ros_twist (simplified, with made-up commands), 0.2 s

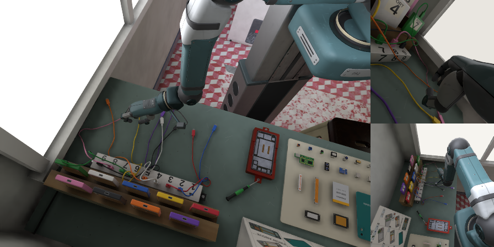R 31 -557 861, -3 -38 -93, -7 -92 38, 9, tips 17 30 107, 18 65 108, 6 43 74. Base. Camera 414 -503 1599, -43 15 -89, 18 98 7

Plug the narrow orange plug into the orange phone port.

twist: {linear: {x: -0.106, y: -0.086, z: -0.025}, angular: {x: 0.21, y: 0.64, z: 0.27}}
gripper: {position: 0.009}
thumb: {thumb_x: 0.000, thumb_y: 0.000, thumb_z: 0.000}
index: {index_x: 0.000, index_y: 0.000, index_z: 0.000}
middle: {middle_x: 0.000, middle_y: 0.000, middle_z: 0.000}
cmd_vel: {linear: {x: 0.000, y: 0.000}, angular: {z: 0.00}}
